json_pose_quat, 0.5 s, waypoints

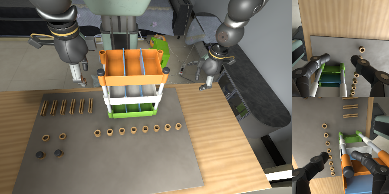R 439 -113 1102, -6 1 -100, -100 0 6, 42, tips 0 -31 146, 23 103 129, 0 28 146, -23 103 129. L 400 337 987, 0 0 -100, 100 -1 0, 38, tips 0 29 145, 23 -103 129, 0 -27 147, -23 -102 129. Base. Camera 778 10 1458, -55 14 -82, 12 99 9
{"right": {"position": [0.439, -0.113, 1.102], "rotation": [0.016, 0.707, -0.707, -0.023], "gripper": 0.042, "thumb": [0.000, -0.031, 0.146], "index": [0.023, 0.103, 0.129], "middle": [0.000, 0.028, 0.146], "ring": [-0.023, 0.103, 0.129]}, "left": {"position": [0.400, 0.337, 0.987], "rotation": [0.000, 0.711, 0.703, 0.000], "gripper": 0.038, "thumb": [0.000, 0.029, 0.145], "index": [0.023, -0.103, 0.129], "middle": [0.000, -0.027, 0.147], "ring": [-0.023, -0.102, 0.129]}, "base": [0.000, 0.000, 0.000]}

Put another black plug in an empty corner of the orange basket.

{"right": {"position": [0.526, -0.208, 0.964], "rotation": [0.016, 0.707, -0.707, -0.021], "gripper": 0.041, "thumb": [0.000, -0.031, 0.145], "middle": [0.000, 0.029, 0.146]}, "left": {"index": [0.023, -0.102, 0.129]}}
